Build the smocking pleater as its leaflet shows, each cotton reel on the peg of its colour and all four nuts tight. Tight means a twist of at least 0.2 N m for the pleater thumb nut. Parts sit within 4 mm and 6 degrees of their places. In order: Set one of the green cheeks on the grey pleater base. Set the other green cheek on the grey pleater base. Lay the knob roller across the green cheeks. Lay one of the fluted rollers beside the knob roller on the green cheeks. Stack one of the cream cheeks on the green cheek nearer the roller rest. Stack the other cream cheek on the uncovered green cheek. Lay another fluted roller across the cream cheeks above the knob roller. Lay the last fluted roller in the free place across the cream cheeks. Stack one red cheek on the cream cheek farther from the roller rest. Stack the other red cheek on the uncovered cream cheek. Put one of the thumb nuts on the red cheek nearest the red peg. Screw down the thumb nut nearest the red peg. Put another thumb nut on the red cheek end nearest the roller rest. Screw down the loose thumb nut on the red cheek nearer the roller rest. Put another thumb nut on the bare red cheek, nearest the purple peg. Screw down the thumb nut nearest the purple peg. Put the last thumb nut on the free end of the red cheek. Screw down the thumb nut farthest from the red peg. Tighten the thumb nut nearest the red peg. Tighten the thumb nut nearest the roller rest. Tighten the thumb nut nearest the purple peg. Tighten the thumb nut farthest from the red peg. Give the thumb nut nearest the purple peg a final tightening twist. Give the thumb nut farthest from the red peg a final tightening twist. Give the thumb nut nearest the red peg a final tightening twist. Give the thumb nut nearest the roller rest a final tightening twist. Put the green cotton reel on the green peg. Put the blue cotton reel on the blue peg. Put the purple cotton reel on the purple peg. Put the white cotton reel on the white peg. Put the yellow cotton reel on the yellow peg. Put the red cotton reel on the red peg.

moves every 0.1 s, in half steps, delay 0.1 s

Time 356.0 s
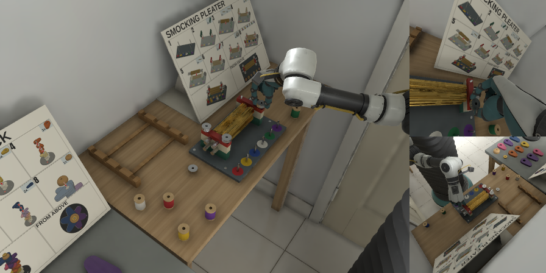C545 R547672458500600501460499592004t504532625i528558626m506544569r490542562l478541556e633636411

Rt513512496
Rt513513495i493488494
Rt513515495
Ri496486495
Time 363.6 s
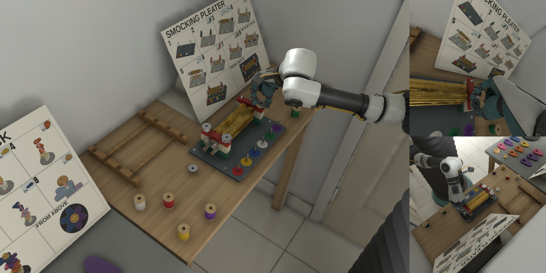C545 R547672457500600501460499592001t501534625i529557625m506544569r490542562l478541556e633636411

Rt513509498i493489495
Rt513511497i493489495
Rt513512496
Rt513514496i494487495
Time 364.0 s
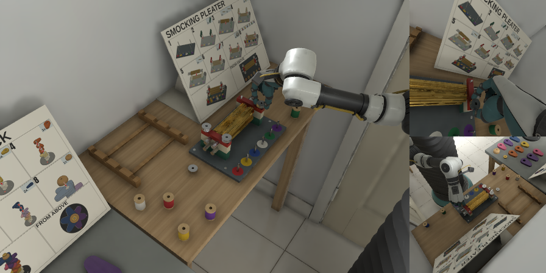C545 R547672458500600501460499592008t506530625i524560626m506544569r490542562l478541556e633636411

Rt512515495i495486495
Rt511516495i496486495
Rt509517495
Rt503500500i498501500
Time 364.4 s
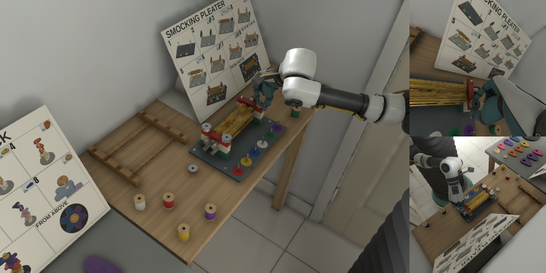C545 R547672458500600501460499592011t514527625i517563626m506544569r490542562l478541556e633636411

Rt502497500i499504500
Rt501496499i499505499
Rt496497499i502503499
Rt489500500i509500500
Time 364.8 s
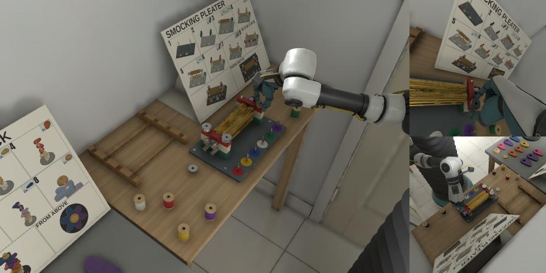C545 R547672457500600501460499592016t517524625i515567625m506544569r490542562l478541556e633637411

Rt484505500i514495500
Rt486508500i514492500
Rt494509500i506491500
Rt504512499i498489498
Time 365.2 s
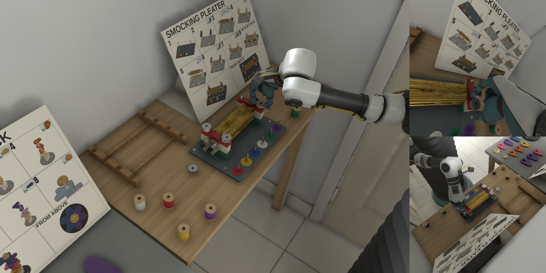C545 R547672457500600501460499592009t500529625i531562626m506544569r490542562l478541556e633636411

Rt511515499i492486496
Rt514510499
Ri493489496
Rt513509498
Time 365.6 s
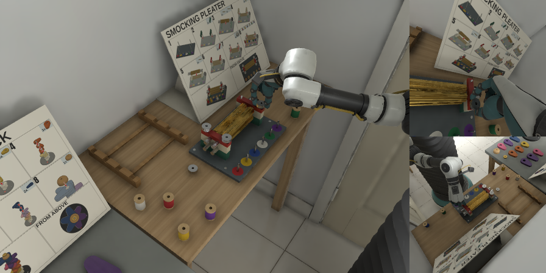C545 R547672457500600501460499592003t503533625i528558626m506544569r490542562l478541556e633636411

Rt512511497i493489495
Rt512512496
Rt513514496i493488494
Rt512515495
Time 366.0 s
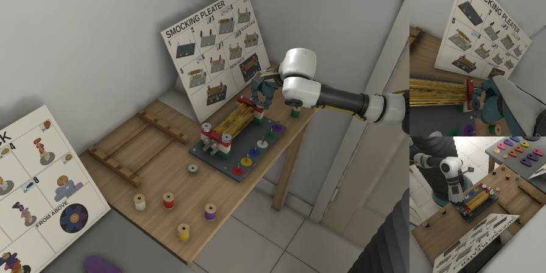C545 R547672458500600501460499592008t507529625i524561626m506544569r490542562l478541556e633636411

Rt512516495i495486495
Rt510517495
Rt504500500i497500500
Rt502498500i499502500
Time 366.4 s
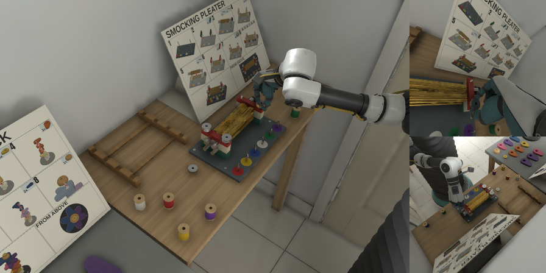C545 R547672458500600501460499592011t516528625i516563626m506544569r490542562l478541556e633636411

Rt501496500i499504500
Rt499497499i501503499
Rt492499499i507501499
Rt486503500i513497500
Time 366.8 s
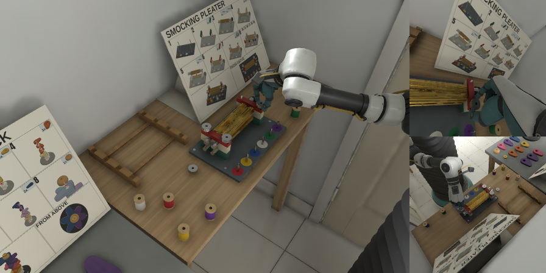C545 R546672457500600501460499592017t516524625i516567625m506544569r490542562l478541556e633636411

Rt484507500i514494500
Rt490508500i509492500
Rt500511500i501490499
Rt509514499i494487497
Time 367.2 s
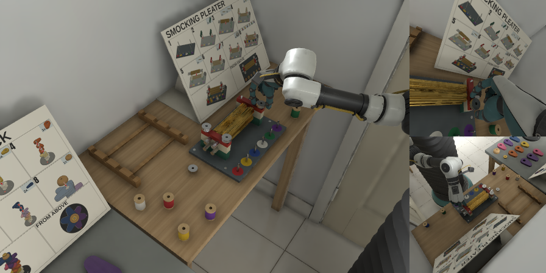C545 R547672457500600501460499592007t499531625i531560626m506544569r490542562l478541556e633636411

Rt512515498i492485495
Rt513509499i493489496
Rt514509499
Rt514509498i493489495
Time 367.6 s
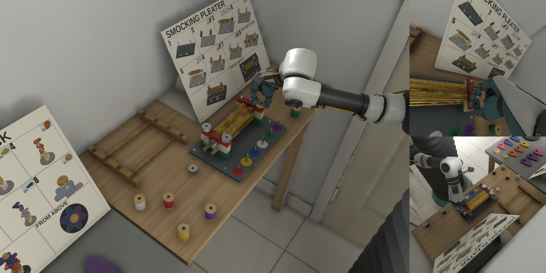C545 R547672457500600501460499592003t502533625i528558626m506544569r490542562l478541556e633636411

R500498497t513511497
Rt513513496i493488495
Rt513514495
Rt513515495i495486494
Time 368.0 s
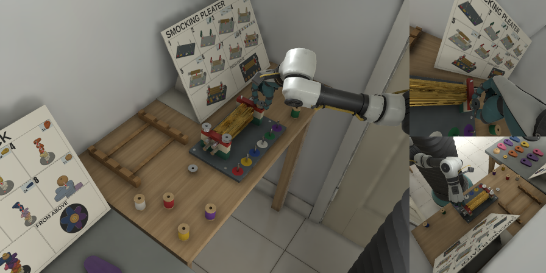C545 R547672458500600501460499592009t508529625i522561626m506544569r490542562l478541556e633636411

Ri497485495
Rt509517495
Rt503499500i498502500
Rt502496500i499504500
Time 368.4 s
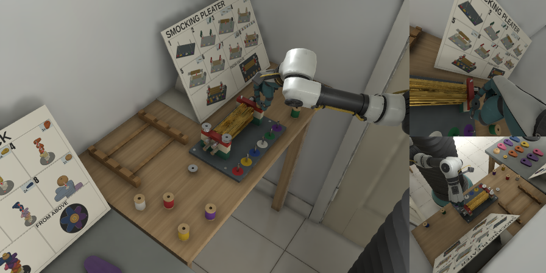C545 R547672458500600501460499592011t516528625i516563626m506544569r490542562l478541556e633637411

Rt500496499i499504499
Rt495497499i504502499
Rt488501500i511499500
Rt484506500i515495500
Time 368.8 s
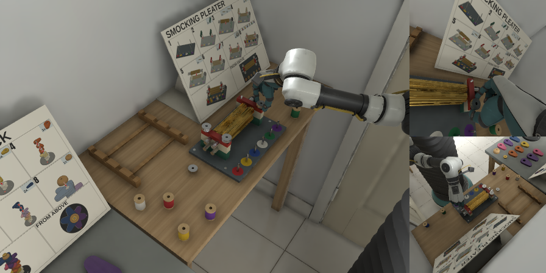C545 R546672457500600501460499592017t513524624i518567625m506544569r490542562l478541556e633637411

Rt486508500i512493500
Rt496510500i504491499
Rt506512500i496488498
Rt512515499i492485496
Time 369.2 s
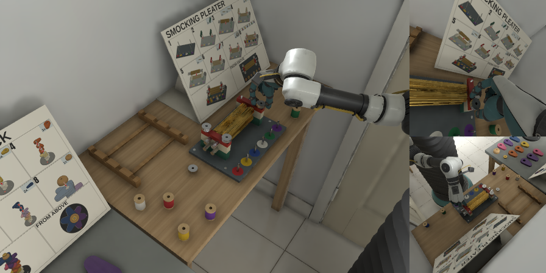C545 R546672457500600501460499592004t499533625i531559625m506544569r490542562l478541556e633637411

Rt513509499i493489496
Rt513509499
Rt513509498
Rt513511497i494489495
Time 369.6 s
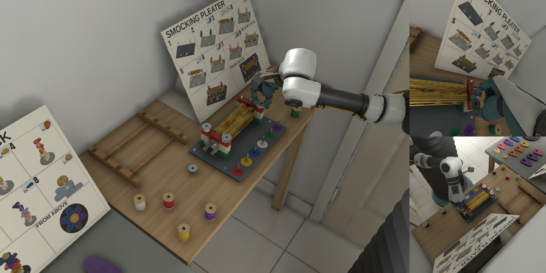C545 R547672458500600501460499592004t503532625i527558626m506544569r490542562l478541556e633636411

Rt513512496i493489495
Rt513513496i492488495
Rt513515495
Ri496485495
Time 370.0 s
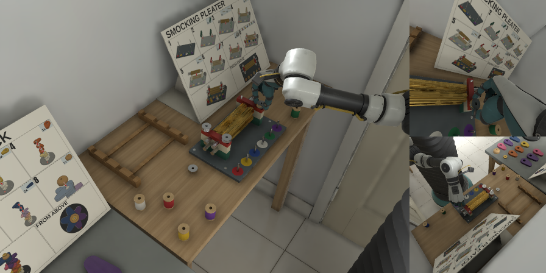C545 R547672458500600501460499592010t510528625i520562626m506544569r490542562l478541556e633637411

Rt510517495i499485495
Rt504500500i498501500
Rt502497500i499503500
Rt501496499i499505499
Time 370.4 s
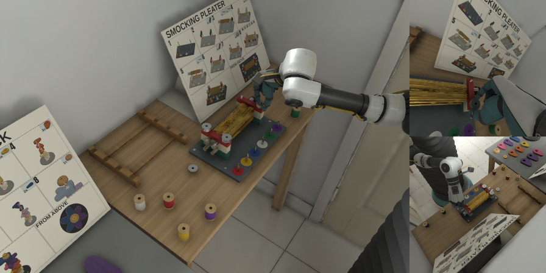C545 R547672458500600501460499592013t516527625i516564626m506544569r490542562l478541556e633637411

Rt497497499i501503499
Rt490499500i508500500
Rt485504500i514496500
Rt485508500i514493500
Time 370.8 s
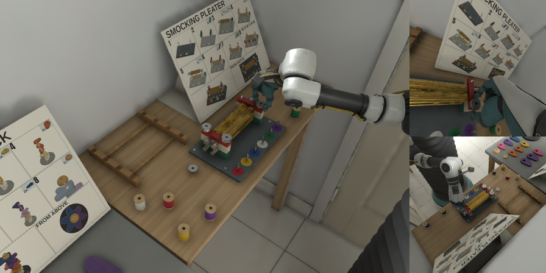C545 R546672457500600501460499592017t510524625i520567626m506544569r490542562l478541556e633637411

Rt492509500i508492500
Rt502511499i499489498
Rt510514498i493486496
Rt512514498i492486495
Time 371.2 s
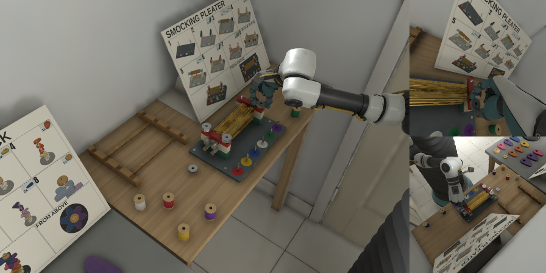C545 R547672457500600501460499592002t500533624i530557625m506544569r490542562l478541556e633637411

Rt513509499i493489496
Ri494490496
Rt514510498i494489495
Rt513512497i493489495
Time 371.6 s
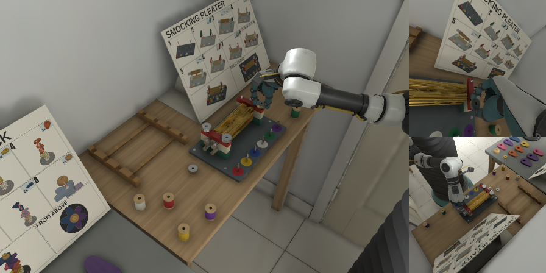C545 R547672457500600501460499592005t504532625i527558626m506544569r490542562l478541556e633637411

Rt513513496i493488495
Rt513514495i493487494
Rt512516495i496486495
Rt510517495i497485495
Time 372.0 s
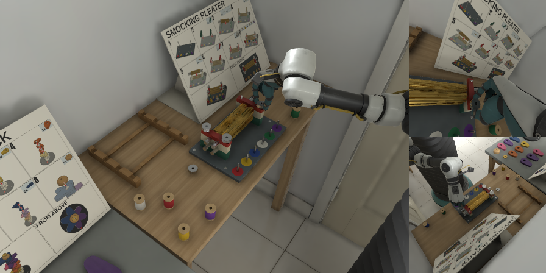C545 R546672458500600501460499592010t511528625i519563626m506544569r490542562l478541556e633637411

Rt508517495
Rt502499500i498502500
Rt501495500i500505500
Rt499496499
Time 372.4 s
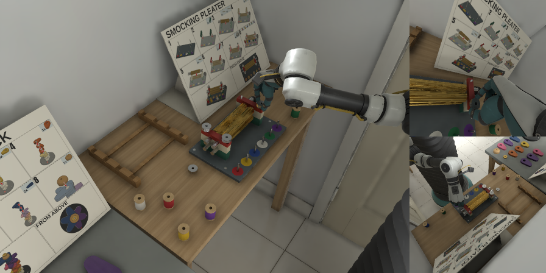C545 R547672457500600501460499592013t517527625i515565626m506544569r490542562l478541556e633637411

Rt493498499i505502499
Rt487502500i512498500
Rt484506500i515494500
Rt488508500i511492500
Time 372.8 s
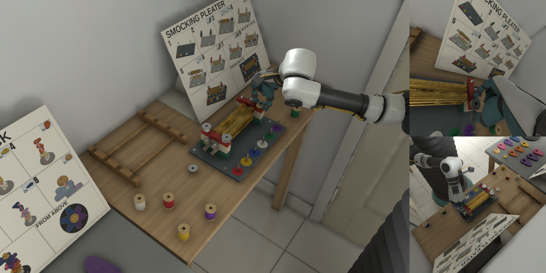C545 R546672457500600501460499592016t507525625i524567626m506544569r490542562l478541556e633637411

Rt498510500i503490499
Rt507513499i495487497
Rt512515498i492485495
Rt513510499i493489496
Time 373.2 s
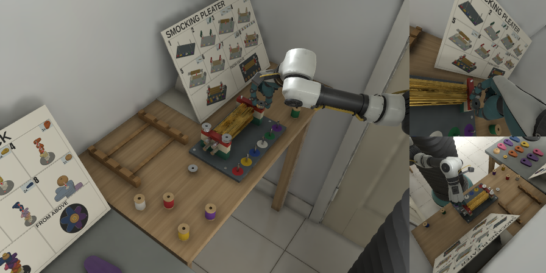C545 R547672457500600501460499592002t501534625i529557625m506544569r490542562l478541556e633637411

Rt513509499
Rt513509498i493490495
Rt513511497i493489495
Rt513512496i493488495
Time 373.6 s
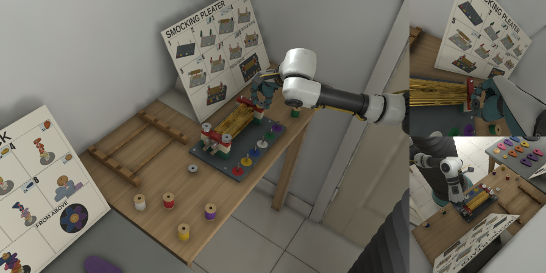C545 R547672458500600501460499592006t505531625i526559626m506544569r490542562l478541556e633636411

Rt513514496i494487495
Rt512515495i495487495
Rt511517495i496486495
hold
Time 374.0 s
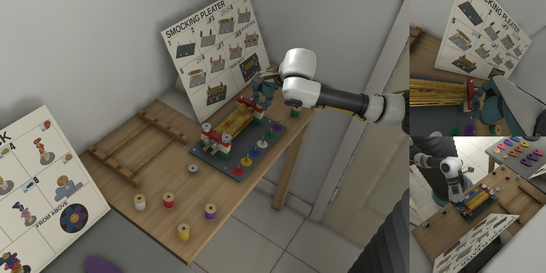C545 R547672458500600501460499592011t512528625i518563626m506544569r490542562l478541556e633636411

Rt503500500i498501500
Rt501497499i499504500
Rt501496499i500504499
Rt496497499i503503499
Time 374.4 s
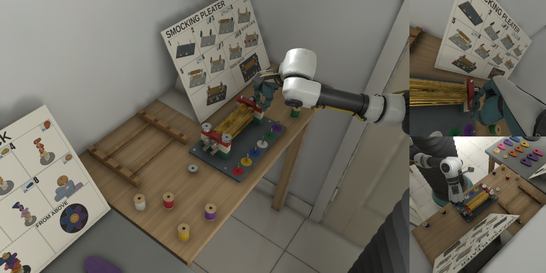C545 R547672457500600501460499592014t516526625i515566626m506544569r490542562l478541556e633637411

Rt489500500i509500500
Rt484505500i514495500
Rt486508500i514492500
Rt494509500i506491500
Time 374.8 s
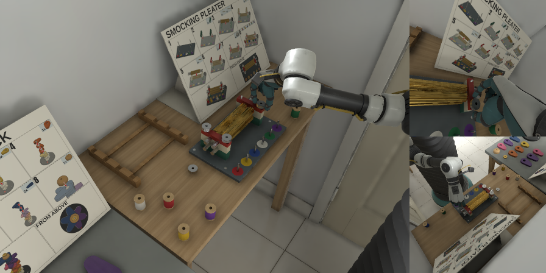C545 R546672457500600501460499592013t503526624i527565626m506544569r490542562l478541556e633637411

Rt504512499i498489498
Rt511514499i492486496
Rt514510499
hold
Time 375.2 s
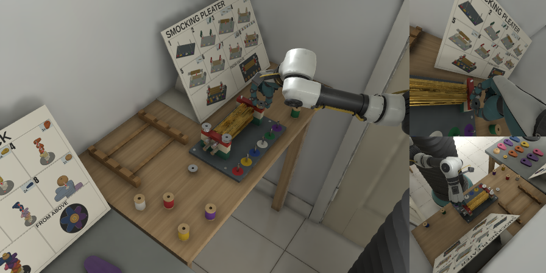C545 R547672457500600501460499592002t501534624i529557625m506544569r490542562l478541556e633637411

Ri494489496
Rt512511497i493489495
Rt513512497i493489495
Rt514513496i493488494
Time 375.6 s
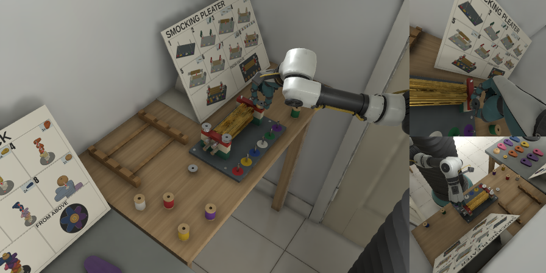C545 R547672458500600501460499592006t505531625i526560626m506544569r490542562l478541556e633636411

Rt513514495i494487494
Rt512516495i495486495
Rt510517495
Rt504500500i497500500
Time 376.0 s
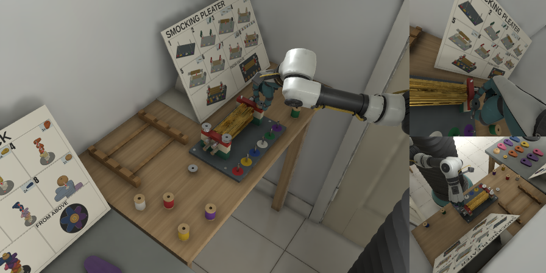C545 R547672458500600501460499592011t514528625i517563626m506544569r490542562l478541556e633637411

Rt502498500i498502500
Rt502496500i499504500
Rt499497499i501503499
R501498499t492499499i507501499
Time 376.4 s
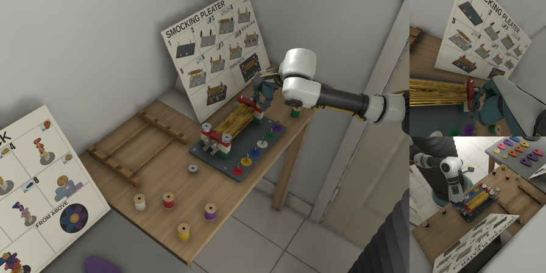C545 R546672457500600501460499592015t517525625i515567626m506544569r490542562l478541556e633637411

Rt486503500i513497500
Rt484507500i514494500
Rt490508500i509492500
Rt500510500i501490499
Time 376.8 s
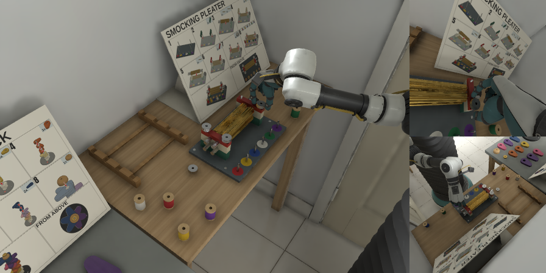C545 R547672457500600501460499592011t501528625i530563626m506544569r490542562l478541556e633637411

Rt509513499i494487497
Rt512515498i492485495
Rt513509499i493489496
Rt513509499
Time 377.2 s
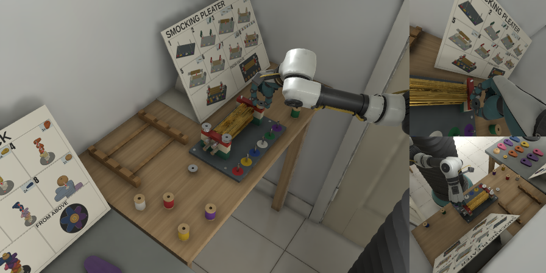C545 R547672457500600501460499592001t502534625i529557625m506544569r490542562l478541556e633637411

Rt513509498i493489495
Rt513511497i493489495
Rt513512496i493488494
Rt513514495i494487494
